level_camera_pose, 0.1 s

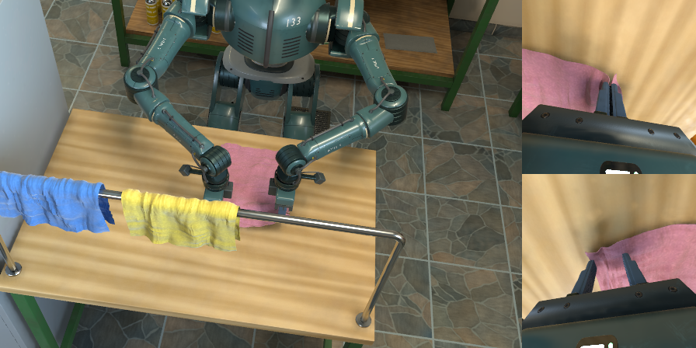R -28 1385 943, 1 100 -1, 11 0 99, 48. L 155 1370 938, 0 100 -4, -12 -4 -99, 2. Base. Camera 2210, 6 79 61, 100 -7 0
R493846486501600499511500599048 L539843485500600496488496401002 B500500500

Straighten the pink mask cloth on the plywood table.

R493848486501600499511501599051 L539843485500600496488496401005
